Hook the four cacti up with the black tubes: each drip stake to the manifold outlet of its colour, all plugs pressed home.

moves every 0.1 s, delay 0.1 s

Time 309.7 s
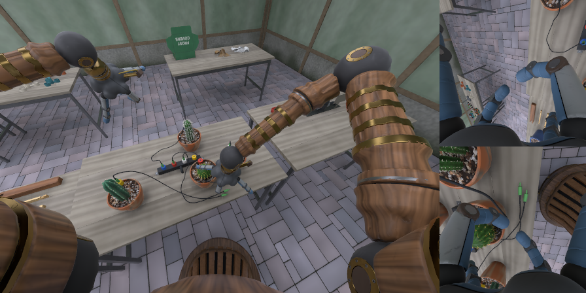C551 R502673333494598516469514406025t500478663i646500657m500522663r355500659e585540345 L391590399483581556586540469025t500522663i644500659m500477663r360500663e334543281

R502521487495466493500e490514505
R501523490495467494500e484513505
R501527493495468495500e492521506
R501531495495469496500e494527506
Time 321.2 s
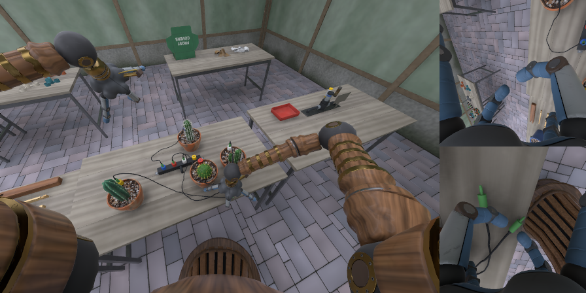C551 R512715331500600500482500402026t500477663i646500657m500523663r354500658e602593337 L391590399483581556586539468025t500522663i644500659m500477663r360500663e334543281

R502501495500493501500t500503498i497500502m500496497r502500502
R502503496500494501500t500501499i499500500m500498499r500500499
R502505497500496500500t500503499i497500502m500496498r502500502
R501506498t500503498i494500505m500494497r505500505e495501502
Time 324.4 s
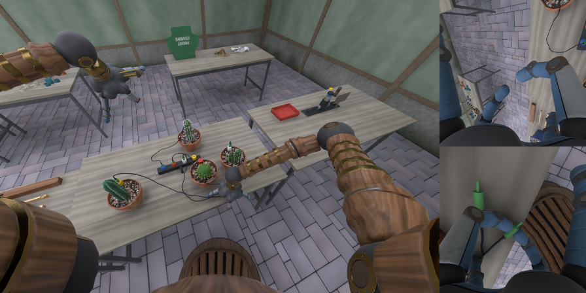C551 R511719329498600500491500400008t500486662i624500673m501514662r368499669e601594337 L391590399483581556586539468025t500522663i644500659m500477663r360500663e334543281

R502487499i492500504
R500477499501498499500
R498466499501495500500
R493458500503492501500
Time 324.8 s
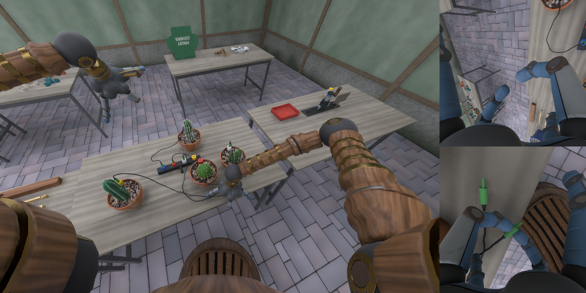C551 R511710329499600501495501400008t500486662i616500677m501514662r371500671e602587339 L391590399483581556586539468025t500522663i644500659m500477663r360500663e334543281

R485451501506488504500
R476450500509485506500
R470453501512483507500
R464457502513483507500
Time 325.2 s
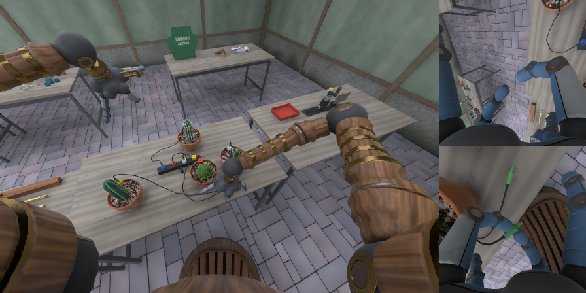C551 R501689330490599513516514402008t500486662i616500677m501514662r371500671e600575342 L391590399483581556586540469025t500522663i644500659m500477663r360500663e334543281

R460460503513483506500e476477511
R456463505512484505500e469477512
R454466507510486503500
R453467510506488501500
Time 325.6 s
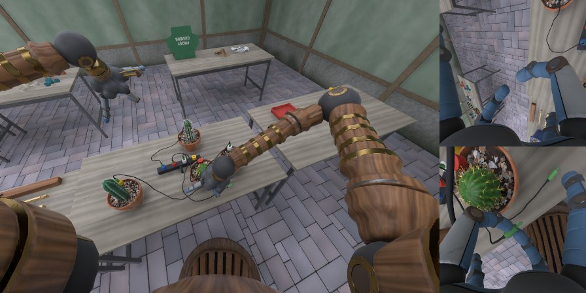C551 R482672333479594526537532413008t500486662i616500677m501514662r371500671e587564347 L391590399483581556586539469025t500522663i644500659m500477663r360500663e334542281

R453468515502489498500
R456469520497491495500
R462470526493493493500
R472471533490494491500
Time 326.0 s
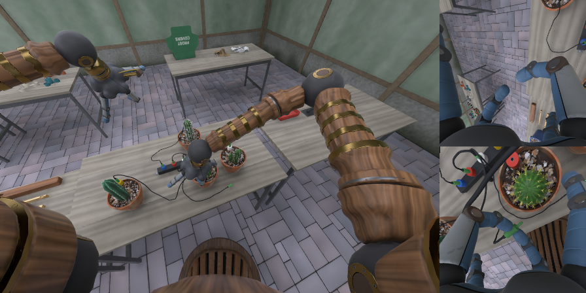C551 R463659342482596520551526418008t500486662i616500677m501514662r371500671e569552349 L391590399483581556586539469025t500522663i644500659m500477663r360500663e335542281

R485475538489494489500
R498482540489492490500
R511493540491488492500e494505501
R520504538495487494500
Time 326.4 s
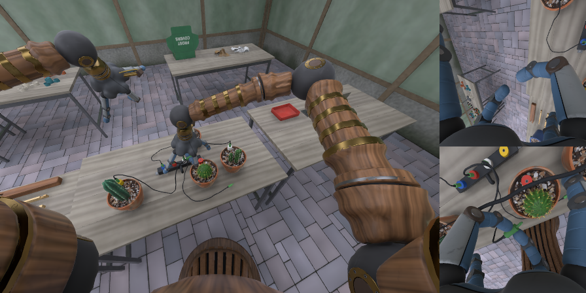C551 R461651359496600503564505423008t500486662i616500677m501514662r371500671e563549349 L392590399483581556586539469025t500522663i644500659m500477663r360500663e335542281

R525513535498487496500
R523516528499490498500
R518512518500495500500e508508500
R511507509501498500500e504504500
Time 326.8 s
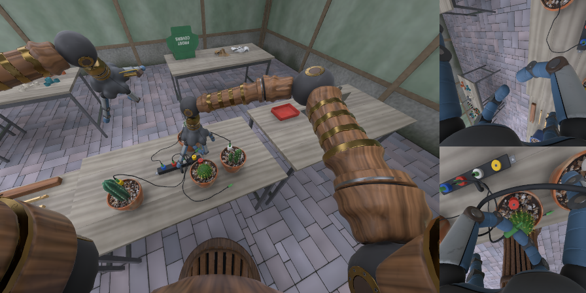C551 R470657371499600499574500433008t500486662i616500677m501514662r371500671e567553349 L391590399483581556586540468025t500522663i644500659m500477663r360500663e335542281

hold
hold
hold
hold
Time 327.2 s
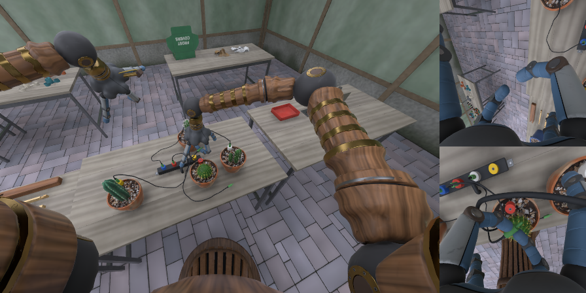C551 R471658373500600500575500434008t500486662i616500677m501514662r371500671e568554350 L391590399484581556586539469025t500522663i644500659m500477663r360500663e335542281

hold
R505506505
R508514509t500505496m499491494
R508527508t500504497m499492495e498518501
R506537505m499493496e494523501 Le501503504
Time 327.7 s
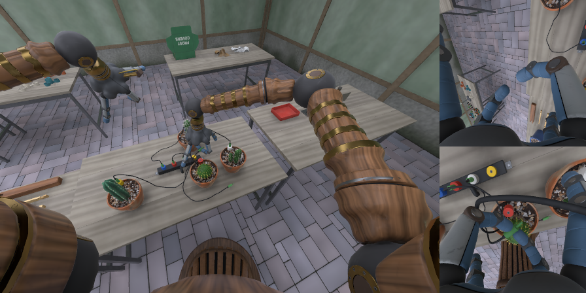C551 R472663375500600500575500433008t500486662i616500677m500514662r371500671e568558350 L391590399483581556586539468025t500522663i644500659m500477663r360500663e335542281

R504537503t500504498e493523502
R501529500m500494496e493520501 Le501502504
R501521498t500503498
R501513498
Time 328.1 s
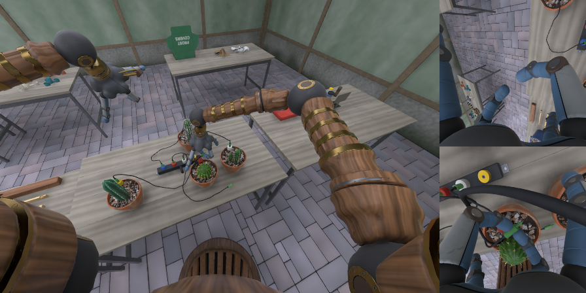C551 R473678377500600499575500433008t500486662i616500677m500514662r371500671e566566350 L391590399483581556586539468025t500522663i644500659m500477663r360500663e335543281

R502510500
R502508500
R502507499
R501507498
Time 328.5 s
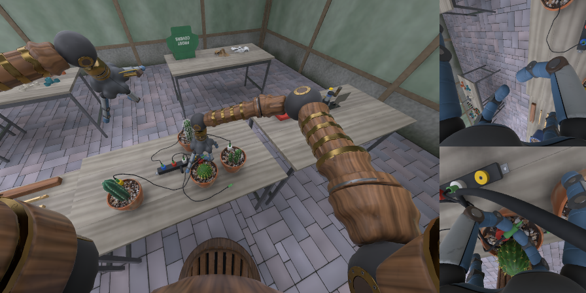C551 R473682377500600500575500433008t500486662i616500677m500514662r371500671e566569350 L391590399483581556586539468025t500522663i644500659m500477663r360500663e335543281

R500506498
R499504497
hold
hold
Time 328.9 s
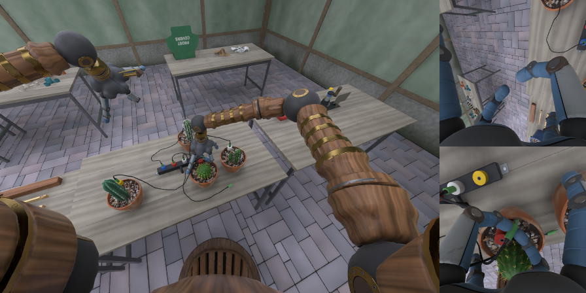C551 R473684377500600500575500433008t500486662i616500677m501514662r371500671e565571350 L391590399483581556586539468025t500522663i644500659m500477663r360500663e334543281

hold
hold
hold
hold
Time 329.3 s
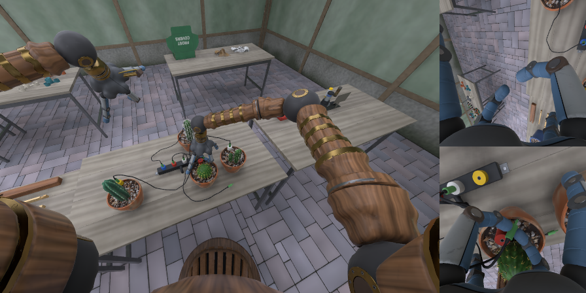C551 R473685377500600500575500433008t500485662i616500677m501514662r371500671e565571350 L391590399483581556586539468025t500522663i644500659m500477663r360500663e334543281

hold
hold
R501498499497500503500t500503498m499495497
R501498499494500505500t500503499i503500499m499496498r498500499
R501498499493501506500t500502499i507500497m499497498r496500497
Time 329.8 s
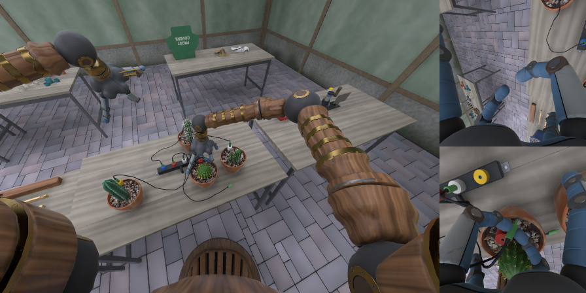C551 R473684377496600495575500433009t500485662i616500677m501514662r371500671e568573350 L391590399484581556586539468025t500522663i644500659m500477663r360500663e335543281

R500498498493500507500i510500495m499497499r494500496
R500499497494500507500t500502499i510500494m499498499r493500495e509510498
R499499496494500505500i510500494r492500494
R499498497496500503500t500501499i508500495r494500495
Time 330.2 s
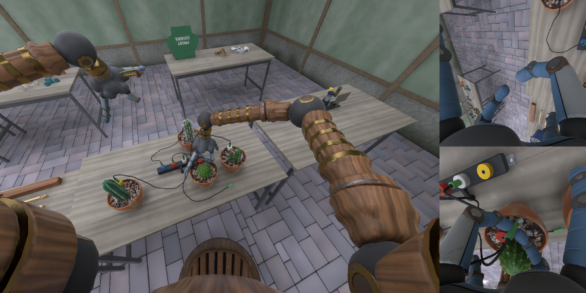C551 R472684376487598486575500433009t500485663i628500671m501515663r365500667e572576349 L391590399483581556586540468025t500522663i644500659m500477663r360500663e334543281

R499499497i507500496r495500496
Ri505500496
Ri504500497r494500495
Ri503500498
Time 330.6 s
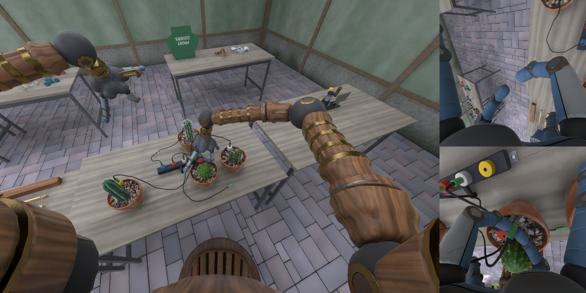C551 R472684375486598484574500433010t500485663i635500666m502515663r363500665e572577349 L391590399483581556586539468025t500522663i644500659m500477663r360500663e334543281

Ri503500498
hold
Ri501500499r495500496
R500501498
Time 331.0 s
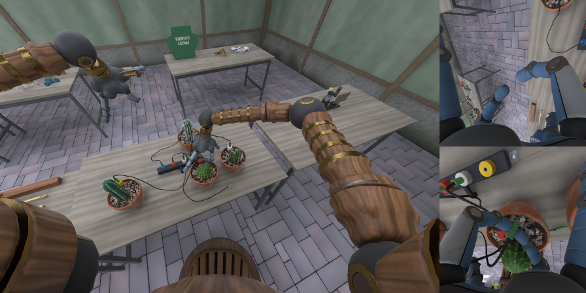C551 R472684375486598484574500433010t500485663i638500664m502515663r363500665e572577349 L391590399483581556586539468025t500522663i644500659m500477663r360500663e334543281

R501502498i501500499
R501502498
R501502498
R500502498
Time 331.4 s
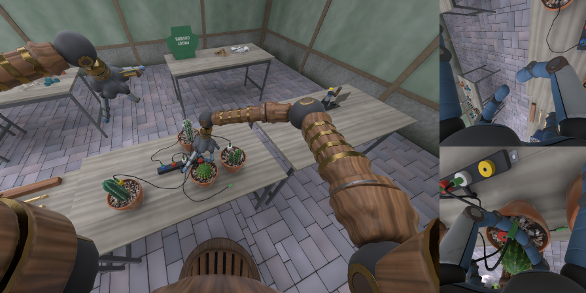C551 R472685375486598484574500433010t500485663i638500664m501515663r358500661e572578349 L391590399483581556586539468025t500522663i644500659m500477663r360500663e334543281

hold
hold
hold
hold
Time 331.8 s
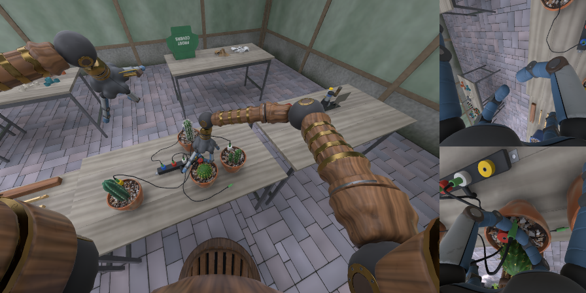C551 R472685375486598484574500433010t500485663i638500663m501515663r358500661e572578348 L391590399483581556586539468025t500522663i644500659m500477663r360500663e334543281

R502499499t500502499i501500500m499497498
R503499500t500506496i498500501m499492494r501500501
Rt500510493i493500505m499486489r504500503
R502499500t500511492i492500506m499483487r507500506
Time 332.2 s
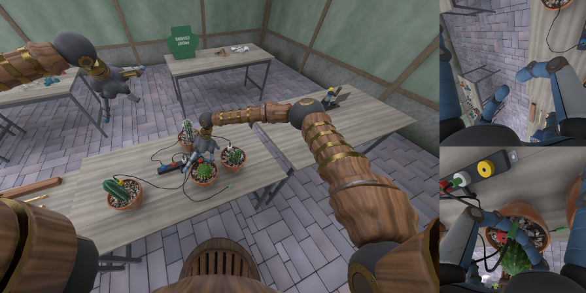C551 R472685375486598484574500433008t500486662i636500665m501514662r359500662e572578348 L391590399483581556586539468025t500522663i644500659m500477663r360500663e334543281

R503495501i492500505r508500506
R504490502i492500505r508500506
R504478503i492500505r507500505
R504466502i492500505m499484489r506500504e505481501
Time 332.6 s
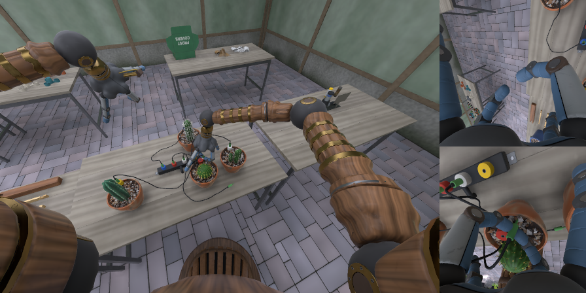C551 R473680377486598485574500433007t500486662i627500672m501514662r369500669e574576348 L391590399483581556586539468025t500522663i644500659m500477663r360500663e335543281

R502457502501501500500i492500504m499485489r503500502e505475501
R500455501502503500500e504475501
R495460503504507501500t500509493i496500502r502500501e504475500
R491467505507512503500i496500502r501500501e502477500
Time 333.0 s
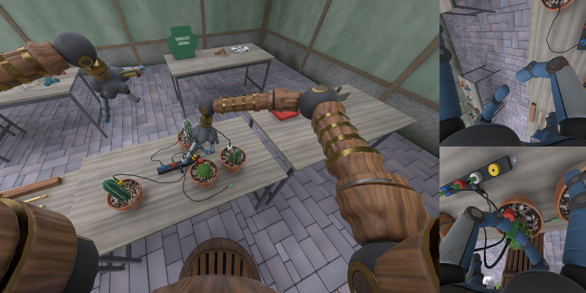C551 R473662378485598489570503429007t500486662i619500676m501514662r372500672e577563349 L391590399483581556586539468025t500522663i644500659m500477663r360500663e334543281

R487476508509518504500r501500501
R485487509510522505500m499486490r502500501
R484493509508524506500r499500499
R484495509505525507500e493496501
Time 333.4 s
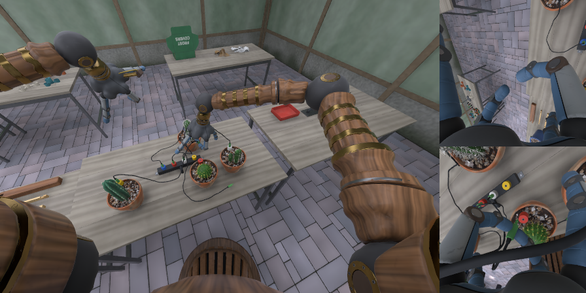C551 R466656383478597508544518412007t500486662i616500677m500514662r377500675e578557349 L391590399483581556586539468025t500522663i644500659m500477663r360500663e334543281

R484498508502525508500e492498501
R484499508499525508500
R485500508496526507500
R487500510494526507500
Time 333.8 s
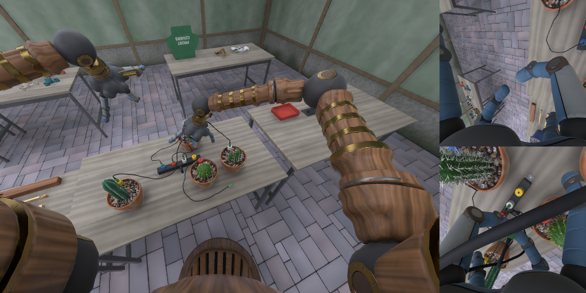C551 R458654388473595517505519402007t500486662i616500677m500514662r377500675e574557349 L391589399483581556586539468025t500522663i644500659m500477663r360500663e335543281

R489503510492524506500e489515502
R491507512491523506500e488516502
R494517511491519505500e489519501
R497528509493514503500
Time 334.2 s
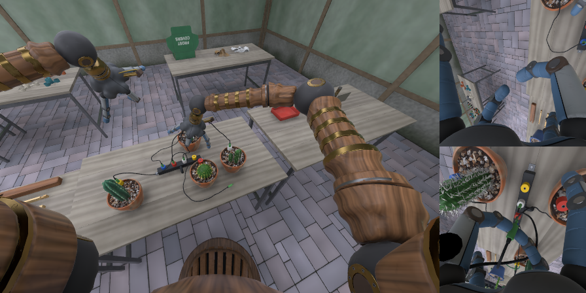C551 R454660393470594514471505405007t500486662i616500677m500514662r377500675e570565350 L391590399483581556586539469025t500522663i644500659m500477663r360500663e335543281

R499537505496508502500
R500543501498504501500
R501539500e492525498
R501531499e491517499
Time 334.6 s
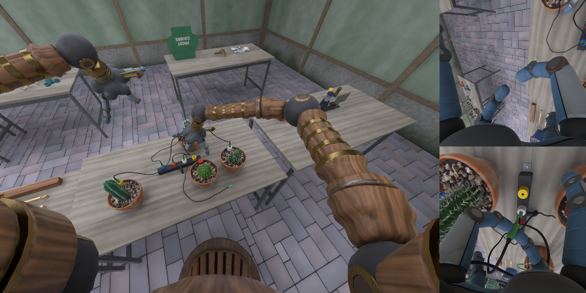C551 R453678395470595512463500407007t500486662i616500677m500514662r377500675e566577349 L391591399483581556586539468025t500522663i644500659m500477663r360500663e334543281

R501519499
R502511498
R502504498
R501501499
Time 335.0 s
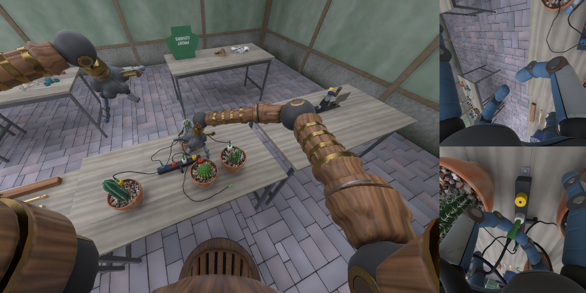C551 R453683395470595512463500407007t500486662i616500677m500514662r377500675e565579349 L391590399483581556586539468025t500522663i644500659m500477663r360500663e335543281

hold
hold
R501502499
R501506500
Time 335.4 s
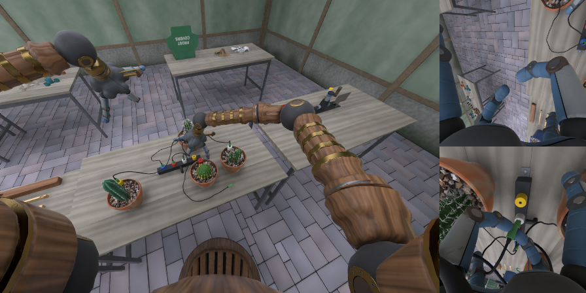C551 R453684395470595512463500407007t500486662i616500677m500514662r377500675e565580349 L391590399483581556586539468025t500522663i644500659m500477663r360500663e335543281

R500513501500500501500
R500520501501501502500
R501523499501501502500
R501522497501500502500e496514497
